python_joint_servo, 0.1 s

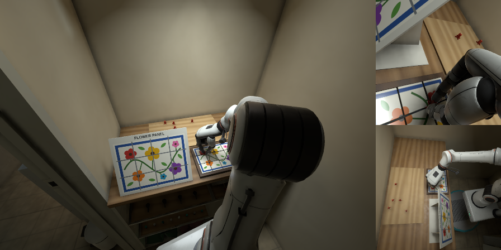R joints 38 4 121 25 62 -115, 477 -176 907, -6 -3 -100, 82 57 -7, 0, tips 22 53 177, 23 79 178, 9 64 89, -15 61 79, -31 60 72. Torso joints 438. Base. Camera 20 122 1517, 72 -30 -62, -39 -92 0
arm.servo_j([0.663, 0.075, 2.104, 0.431, 1.077, -1.999])
arm.gripper.move(0.000)
arm.move_thumb(0.022, 0.053, 0.177)
arm.move_index(0.023, 0.079, 0.178)
arm.move_middle(0.009, 0.064, 0.089)
arm.move_ring(-0.015, 0.061, 0.079)
arm.move_little(-0.031, 0.060, 0.072)
torso.move(0.438)
base.move(0.000, 0.000, 0.000)

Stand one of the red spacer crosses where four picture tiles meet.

arm.servo_j([0.698, 0.078, 2.124, 0.498, 1.095, -2.090])
arm.move_thumb(0.025, 0.065, 0.173)
arm.move_index(0.025, 0.067, 0.174)
